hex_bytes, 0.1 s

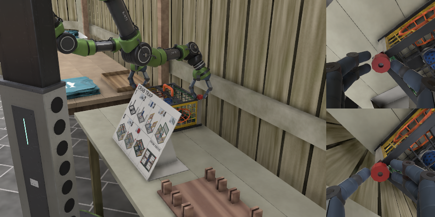R 185 630 1706, -4 100 0, -98 -4 21, 33, tips 0 -25 146, 12 24 147, -12 25 147. L -138 630 1862, -3 100 1, 96 3 -26, 31, tips 0 24 145, 12 -24 146, -12 -23 146. Base. Camera 1582, 0 38 92, 100 0 0

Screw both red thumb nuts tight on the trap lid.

7F97FF8037FD8185A7BD98008008008008008008008008008008008007F37EF603BEF800800800800800800800800800800800800
